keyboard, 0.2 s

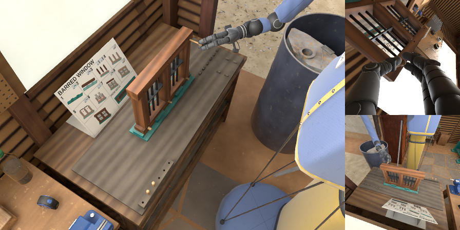R 146 911 1000, -94 13 -33, 11 -77 -62, 3, tips 0 -14 177, 15 8 177, -15 14 179. Base. Camera 1239, 0 83 56, 100 0 0

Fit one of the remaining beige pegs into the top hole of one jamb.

> a4 w2 x3
